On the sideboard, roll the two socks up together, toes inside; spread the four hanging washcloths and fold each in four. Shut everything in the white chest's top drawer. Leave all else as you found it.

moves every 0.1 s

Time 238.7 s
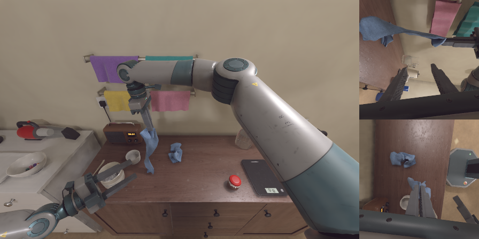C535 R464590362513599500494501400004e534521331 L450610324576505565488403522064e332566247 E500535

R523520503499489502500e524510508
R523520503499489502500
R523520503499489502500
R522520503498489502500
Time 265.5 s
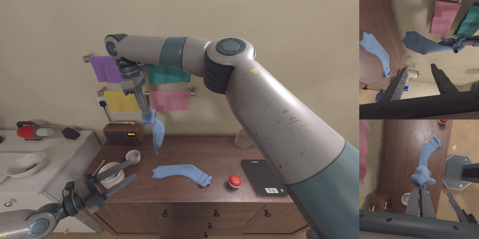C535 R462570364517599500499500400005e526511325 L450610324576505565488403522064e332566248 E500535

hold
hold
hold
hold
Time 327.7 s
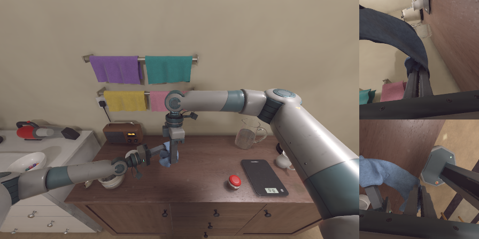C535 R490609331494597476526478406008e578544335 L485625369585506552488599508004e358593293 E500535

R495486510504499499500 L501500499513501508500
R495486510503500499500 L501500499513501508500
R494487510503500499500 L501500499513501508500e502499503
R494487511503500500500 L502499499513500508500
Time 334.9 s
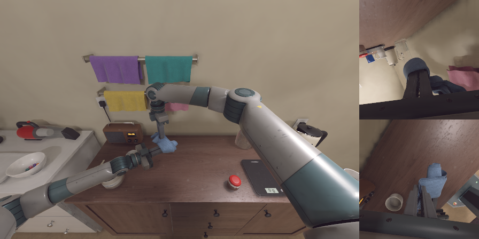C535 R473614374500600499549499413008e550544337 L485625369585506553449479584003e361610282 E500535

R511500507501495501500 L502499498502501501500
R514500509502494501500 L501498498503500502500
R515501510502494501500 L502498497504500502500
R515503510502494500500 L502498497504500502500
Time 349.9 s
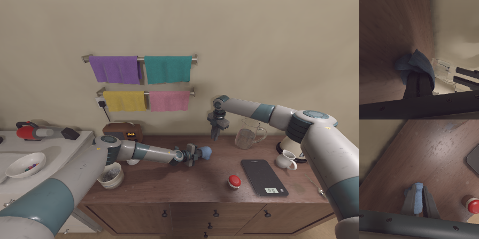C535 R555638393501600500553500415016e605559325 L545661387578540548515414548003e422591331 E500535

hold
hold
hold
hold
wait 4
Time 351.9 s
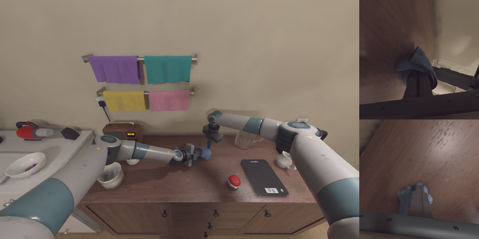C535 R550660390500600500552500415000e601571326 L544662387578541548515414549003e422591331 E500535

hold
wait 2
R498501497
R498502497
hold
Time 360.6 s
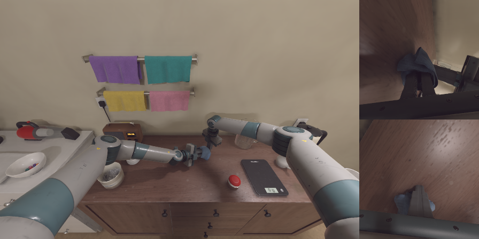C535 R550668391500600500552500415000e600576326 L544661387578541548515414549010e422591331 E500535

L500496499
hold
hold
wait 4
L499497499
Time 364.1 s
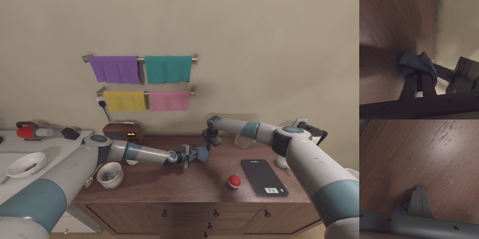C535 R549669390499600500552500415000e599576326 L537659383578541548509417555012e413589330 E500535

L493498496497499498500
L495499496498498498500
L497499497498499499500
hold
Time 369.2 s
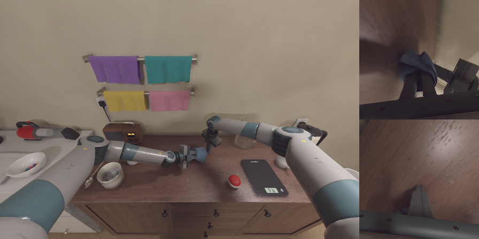C535 R549669390500600500552500415000e599576326 L535658382578541547506419559012e411589330 E500535

R501495500500500500536 L500499499500500499497
R503488501
R505479503 L500498499
R506471503
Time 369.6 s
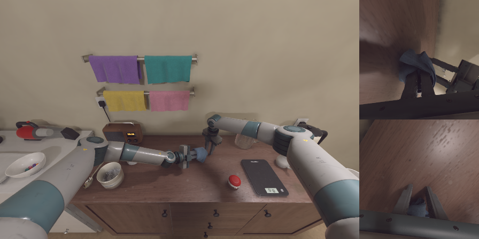C535 R550666391500600500552500415036e600574325 L535658381578540547506419559008e410590329 E500535

R505468502499500501500 L500497499502500501500
R503467501498500503500 L500498499504501502500
R501468500497500504500 L501498500506502502500
R500468499497500505500e503486501 L501498500508503502500
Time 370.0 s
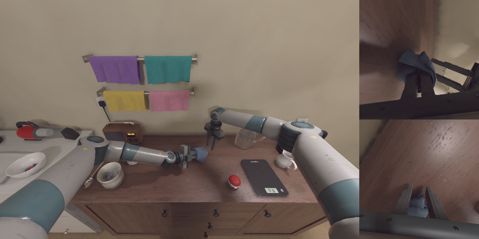C535 R552655392497600498552500415036e603570325 L535658381578540548508417556008e411589329 E500535

R498469497496500506500 L502498500509504502500
R494471495496500506500 L503498501509504503500
R486479490495500507500 L506499503510504504500e506510497
R480485486495500508500 L508500504512505505500e509510498
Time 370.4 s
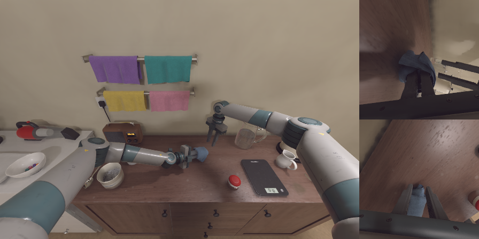C535 R550645390489599493552500415036e605565325 L536658382579537549513412545008e411591329 E500535

R475492483494500509500 L510502505513505505500e511511498
R473493483494500510500 L510502505513506505500
R473494482494500509500 L509502505512505505500
R473494482495500508500 L508502504511504505500
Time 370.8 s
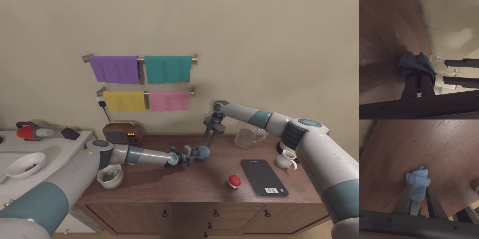C535 R541642385478597486552500415036e605567325 L540659384580534549522407529008e415594328 E500535

R472495481495500507500 L508502503509503504500
R472495482496500507500 L506503503507502503500
R476495485497500506500 L504502502505502502500
R483496488497500504500 L503501501504502501500
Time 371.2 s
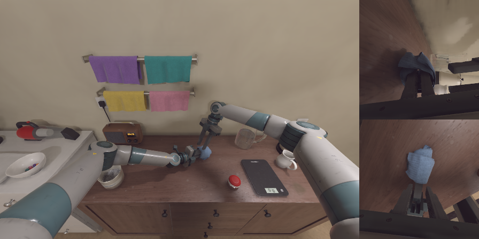C535 R531641379470594482552500415036e604570325 L542660386581533549527406519008e418596328 E500535

R490498492
hold
hold
hold
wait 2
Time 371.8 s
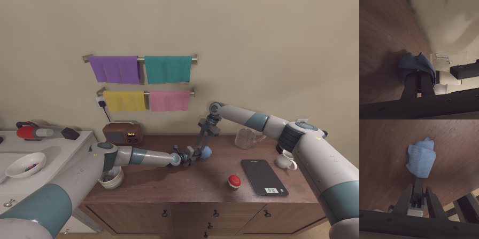C535 R529641377468593480552499415036e604570325 L543661386581532549527405517008e418597328 E500535

hold
R500499500 L500498498
hold
R500499499
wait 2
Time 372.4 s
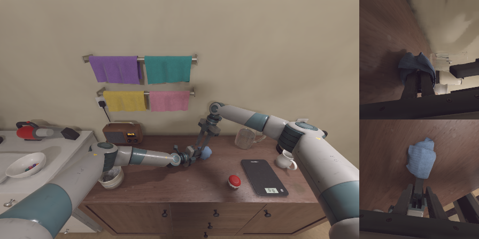C535 R529641377468593480552499415036e604571325 L543660386581532549527405517008e418597328 E500535

R498503498
R497508497
R495513496e496506500
R494516495e495506501
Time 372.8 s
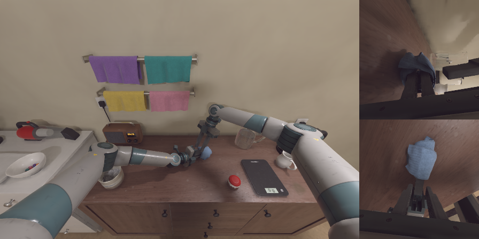C535 R528644377468593480552500415036e603572325 L543660386581532549527405517008e418597328 E500535

R493519495501500500500
R493520494
R493520494
R493520495
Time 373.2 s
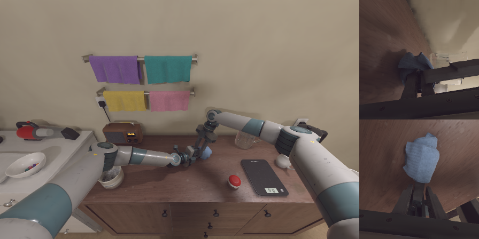C535 R525652375468593481552500415036e602575324 L543660386581532549527405517008e418597328 E500535

R493519495
R493519495
R494516495
R495511496
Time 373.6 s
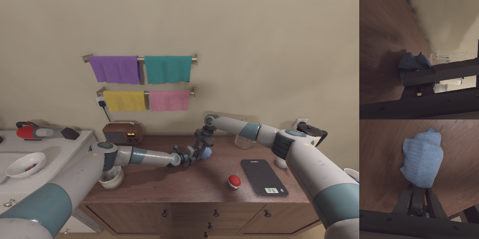C535 R523658374468593481552500415036e601579324 L543660386581532549527405517008e418597328 E500535

R498506497
R499502498
hold
hold
R499498499500500500495
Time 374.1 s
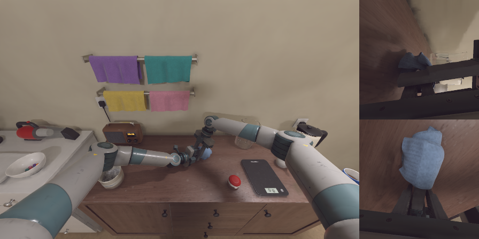C535 R523659374468593481552500415036e600580324 L543660386581532549527405517008e418597328 E500535

hold
R499498499500500500497
hold
hold
R500499499 L498498498
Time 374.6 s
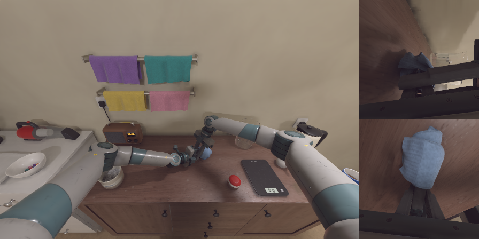C535 R523659374468593481552500415028e600580324 L543660386581532549527405517008e418597328 E500535

L497498498
L495497497
L494496496
L493496495
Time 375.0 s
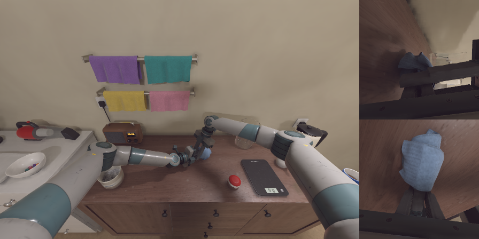C535 R523659374468593481552500415028e600580324 L542660385581532549527405517008e417596328 E500535

L493496495
L494496495
L494496495
L494496495
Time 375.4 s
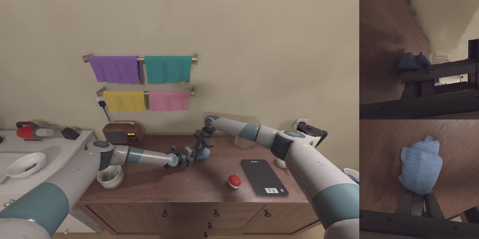C535 R523659374468593481552500415028e600580324 L539659384581532549527405517008e414595328 E500535

L493496495
L493496495
L493496495
L493496495
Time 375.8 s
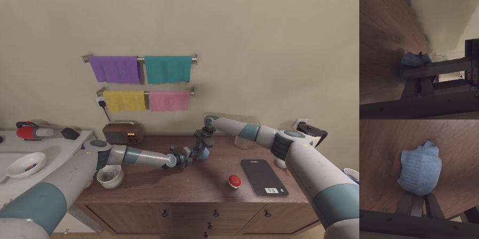C535 R523659374468593481552500415028e600580324 L538658383581532549527405517008e412594328 E500535

L493496495
L494496496
L496497496
hold
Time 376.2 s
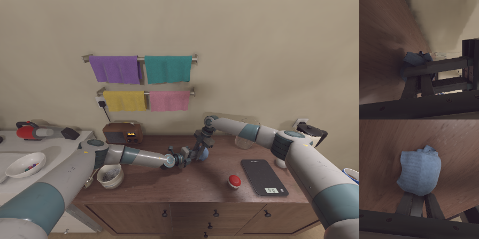C535 R523659374468593481552500415028e600580324 L535657381581532549527405517008e410593328 E500535

hold
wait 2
L498498498
L496498498
L495497497
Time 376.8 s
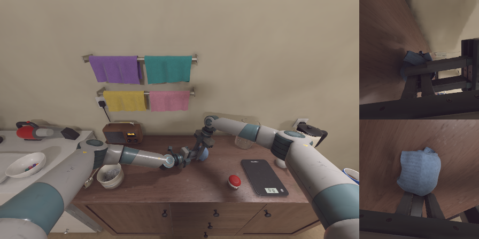C535 R523659374468593481552500415028e600580324 L534657381581532549527405517008e409593328 E500535

L494496496
L494496495
L494496495
L494496495
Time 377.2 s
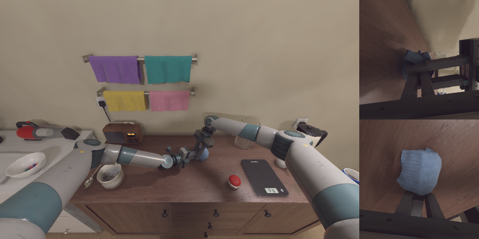C535 R523659374468593481552500415028e600580324 L533656380581532549527405517009e407592327 E500535

L494496496
L494496496
L494496496
L494496495
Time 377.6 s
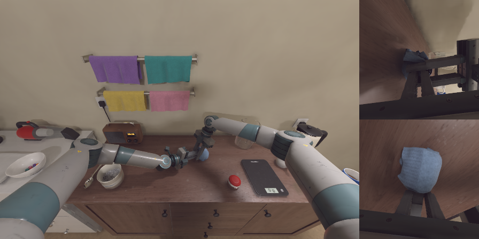C535 R523659374468593481552500415028e600580324 L530655379581532549527405517009e405591327 E500535

L495497495
L496497495
L497498497
L498498498
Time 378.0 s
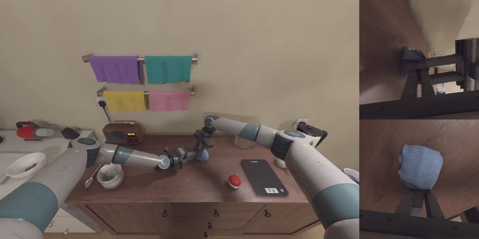C535 R523659374468593481552500415028e600580324 L529655378581532549527405517009e403590327 E500535

hold
hold
hold
hold
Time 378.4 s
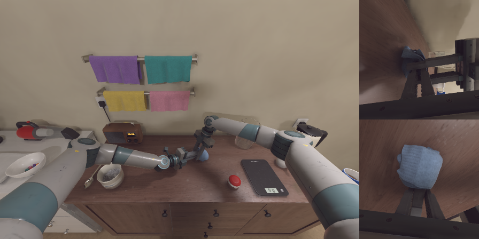C535 R523659374468593481552500415028e600580324 L529655377581532549527405517009e403590327 E500535

hold
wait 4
L496497497
L492496494
L486494491
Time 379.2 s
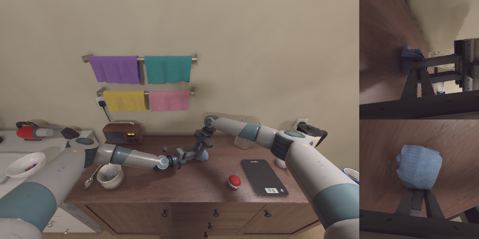C535 R523659374468593481552500415028e600580324 L527654376581532549527405517009e402589326 E500535

L484492488
L481491487
R499498498 L481490487
R496496497 L482490487
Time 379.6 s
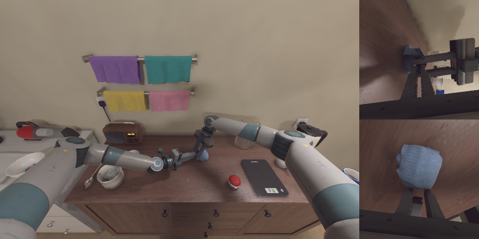C535 R523659373468593481552500415028e600580324 L520651372581532549527405517009e395586325 E500535

R493493495 L483488488
R492487495 L485488490
R495482496 L488488491
R498478498 L490489493
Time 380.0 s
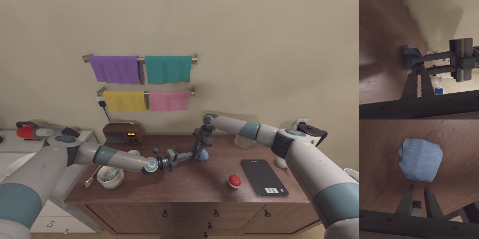C535 R521655372468593481552500415028e601578325 L515647369581532549527405517009e389583323 E500535

R500476499 L493490494
R502476500e501486503 L494491495
R504476501501500499500 L494491495
R506477502502500497500 L495491496
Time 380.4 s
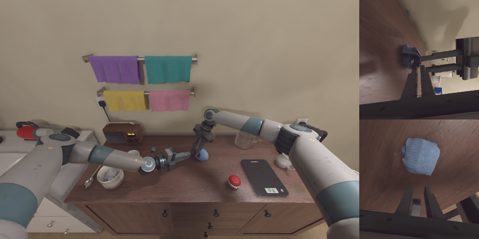C535 R521646373469593481552500415028e602573325 L513644368581532549527405517009e386580322 E500535

R507477504503500495500 L496492497
R508478505504500494500 L497492497
R509478505504500494500 L497492497
R510478504504500494500 L497492497
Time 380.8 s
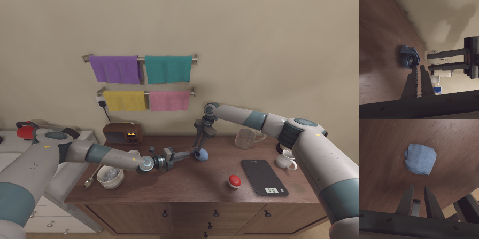C535 R524638375475596486552501415028e603567326 L511642367581532549527405517009e384578322 E500535

R510478504504500494500 L498492498
R508482504503500494500 L498494498
R506486503502500496500 L499495498
hold
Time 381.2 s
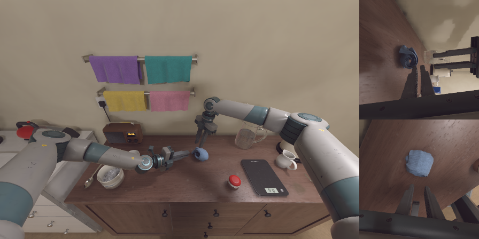C535 R527633376481598489552500415028e603562327 L511640367581532549527405517009e383576322 E500535

hold
hold
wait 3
L499498501499498499500
L497497504496496498500
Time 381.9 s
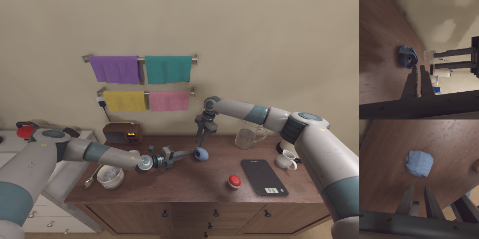C535 R527632376482598489552500415028e603562327 L511640367581532549527405518009e383576322 E500535

L495496508492494495500
L493494512488491493500
L490493517485488490500
L488491520482486488500
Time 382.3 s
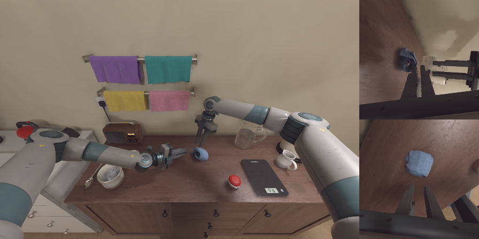C535 R527632376482598489552500415028e603562327 L508638371578533553517407533009e382576321 E500535

L485491524479483485500
L482489526476481482500
L479488528473478479500e493501495
L476487530470476476500
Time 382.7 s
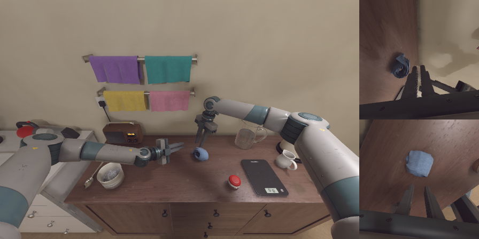C535 R527632376482598489552500415028e603562327 L502635381572534561487421560009e379577319 E500535

L473486531469474473500
L470486531467473471500
L468486529466472468500e489501492
L466485529465470465500
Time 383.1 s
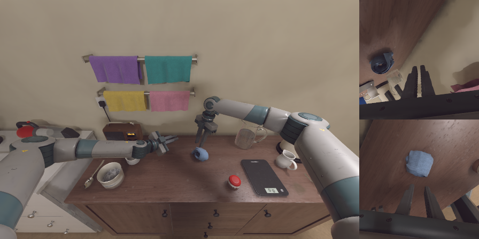C535 R527632376482598489552500415028e603562327 L492630392563538568443463573009e375577316 E500535

L465484527464469463500
L464484525464468461500
L464483522464468459500e488500490
L464483519464468458500
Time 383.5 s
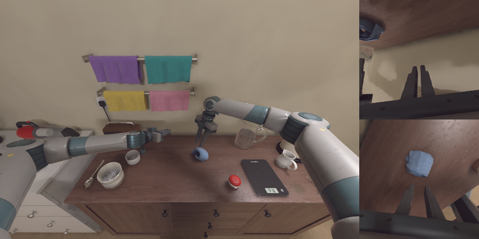C535 R527632376482598489552500415028e603561327 L479625402554543572416528546009e370577312 E500535

L464480517464468456500
L466480513465469456500
L468479510466469455500e488499489
L470478508467470456500e489498490
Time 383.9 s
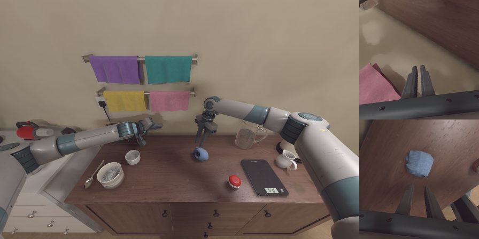C535 R527632376482598489552500415028e603562327 L467618408550547572440579490009e365577308 E500535

L471476507467471456500
L474475504468473457500
L476474502470475458500
L478473501472476460500
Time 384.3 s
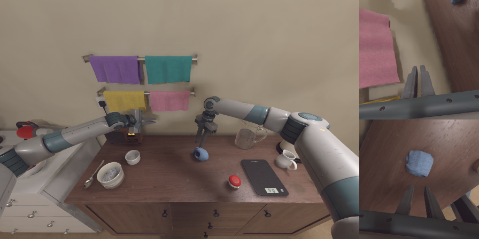C535 R527632376482598489552500415028e603562327 L457610410552549570498582443009e361576304 E500535

L480472500474478462500
L483472498475481465500
L484474497477483467500
L486474497479485470500
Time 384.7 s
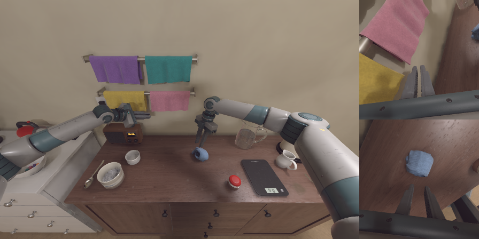C535 R527632376482598489552500415028e603562327 L450600410556548568547549427009e357576300 E500535

L489476497482487473500
L490477497484489477500
L492480497487491480500
L494483497489493484500
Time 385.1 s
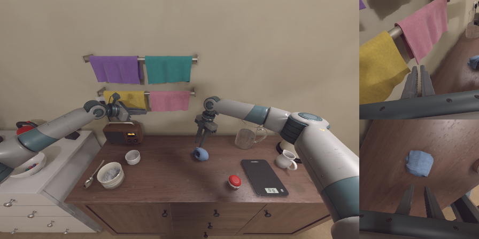C535 R527632376482598489552500415028e603562327 L445592410560544566568515428009e355575297 E500535

L496487497492495488500
L497490498494497492500
hold
L500497499499499498500
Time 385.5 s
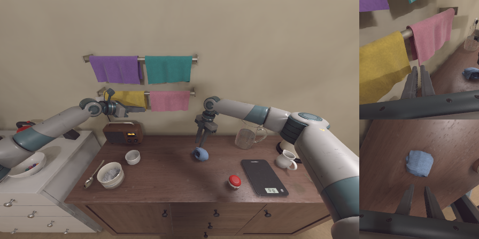C535 R527632377482598489552500415028e603562327 L444589409562543566572500431009e354575296 E500535

hold
L501499498
hold
hold
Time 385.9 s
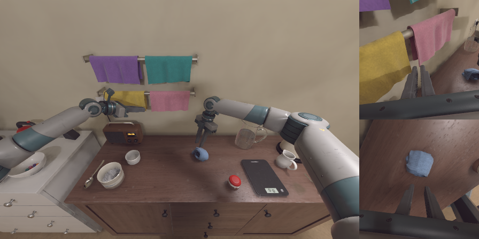C535 R527632376482598489552500415028e603562327 L444589409562542566573500431009e354575296 E500535

hold
hold
L502499499
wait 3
R501495501503497499504
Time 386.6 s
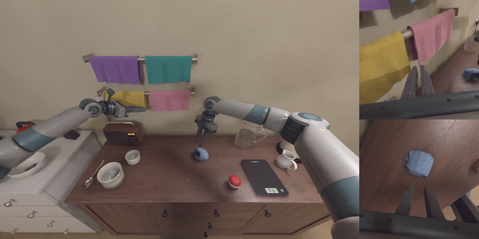C535 R527632376482598489552500415028e603562327 L444589409562542566573500431009e354575296 E500535

R502490503507494499500
R502485506511490498500
R503481508514487498500
R503479509515485498500
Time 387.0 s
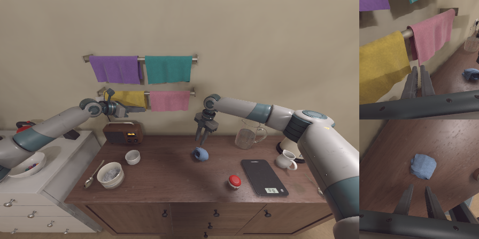C535 R528628379485599499561509421032e605558326 L444589409562542566573500431009e354575296 E500535

R503479509516484498500e509486496
R502479509516484498500e509485496
R503478510516485498500 Le502499503
R502478510515485498500
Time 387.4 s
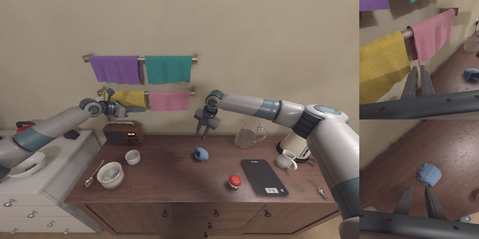C535 R529620383486598516576521438032e609553324 L444589409562542566573500431009e354575296 E500535

R502477510515485498500 L501498499
R502478509516485498500
R502478510516485498500
R501478510516484498500
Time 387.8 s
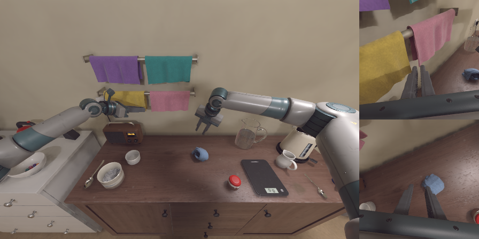C535 R529613386484594532586529459032e613550322 L444589409562542566573500431009e354575296 E500535

R500479510516484498500
R499481510516485498500
R499483511516485498500
R498485512515485498500
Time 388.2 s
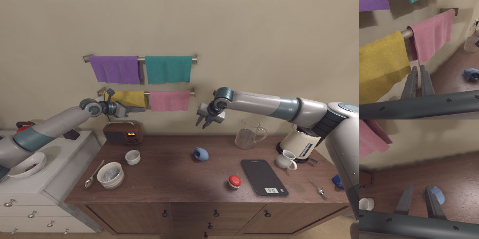C535 R529606391479586546593532482032e618549319 L444589409562542566573500431009e354575296 E500535

R497486512515485498500
R497487512516485499500
R496487512516484499500
R496488512516484498500
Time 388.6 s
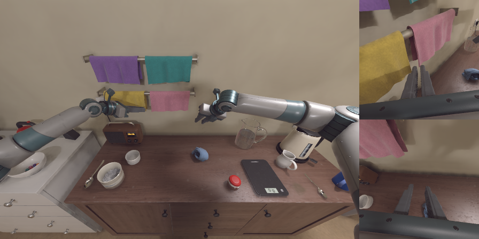C535 R528602395472578556595531504032e622550316 L444589409562542566573500431009e354575296 E500535

R496487512516485498500
R495487512516485498500e508504494
R495487511516485499500
R496487511516485498500
